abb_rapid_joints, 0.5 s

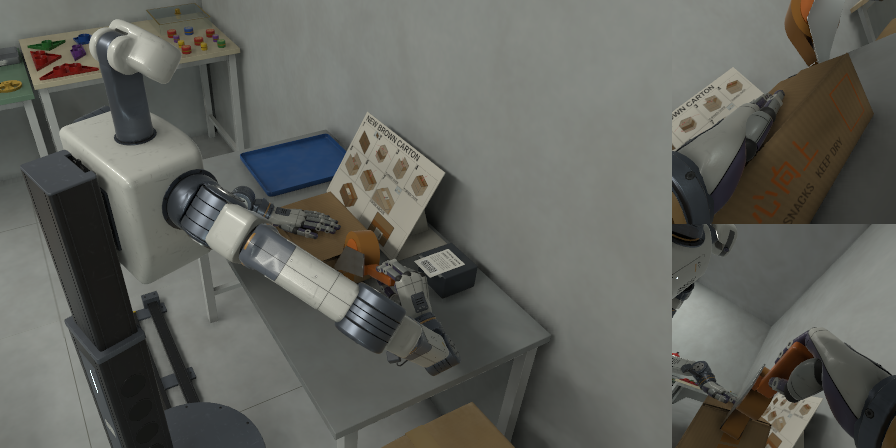R joints 46 72 -96 73 32 101 44, 403 -353 229, 22 97 -14, 10 12 99, 16, tips 18 25 124, 23 57 125, 7 55 123, -10 44 56, -22 42 51. L joints 8 24 -38 106 41 -34 -16, 474 -3 67, 26 -37 -89, -59 67 -45, 30, tips 55 -104 74, 27 -144 97, 4 -153 102, -18 -145 97, -40 -123 85. Torso joints 744. Base. Camera -411 -1052 1154, 56 58 -59, 73 -69 0
T_ROB_R: MoveAbsJ [45.7,72.0,-95.5,73.1,31.9,101.3,44.0], vmax, fine, tool0;
T_ROB_R: g_MoveTo 16.4;
T_ROB_R: Set_thumb [18.3,24.5,124.5];
T_ROB_R: Set_index [22.5,57.1,125.0];
T_ROB_R: Set_middle [7.3,54.8,123.5];
T_ROB_R: Set_ring [-10.1,43.6,55.6];
T_ROB_R: Set_little [-22.0,42.0,50.6];
T_ROB_L: MoveAbsJ [7.9,24.3,-38.0,106.0,40.8,-34.0,-15.7], vmax, fine, tool0;
T_ROB_L: g_MoveTo 29.5;
T_ROB_L: Set_thumb [55.2,-104.0,74.3];
T_ROB_L: Set_index [26.7,-143.7,96.6];
T_ROB_L: Set_middle [4.3,-153.5,101.7];
T_ROB_L: Set_ring [-17.8,-145.0,97.3];
T_ROB_L: Set_little [-40.1,-122.8,85.1];
Set_torso [743.9];
Set_base [0.0,0.0,0.0];

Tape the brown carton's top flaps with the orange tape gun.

T_ROB_R: MoveAbsJ [46.6,71.7,-94.3,74.1,33.8,102.0,45.9], vmax, fine, tool0;
T_ROB_R: g_MoveTo 0.0;
T_ROB_R: Set_thumb [21.8,72.0,102.9];
T_ROB_R: Set_index [19.7,36.4,115.4];
T_ROB_R: Set_middle [4.7,43.4,117.4];
T_ROB_R: Set_ring [-10.2,43.7,55.4];
T_ROB_R: Set_little [-21.6,42.0,50.7];
T_ROB_L: MoveAbsJ [8.6,23.9,-38.6,104.5,40.6,-36.7,-15.2], vmax, fine, tool0;
T_ROB_L: g_MoveTo 25.8;
T_ROB_L: Set_thumb [52.3,-104.0,75.2];
T_ROB_L: Set_index [26.7,-140.9,98.7];
T_ROB_L: Set_middle [4.5,-148.5,107.0];
T_ROB_L: Set_ring [-15.8,-133.7,108.4];
T_ROB_L: Set_little [-39.0,-119.7,88.9];
Set_base [0.0,0.2,0.0];
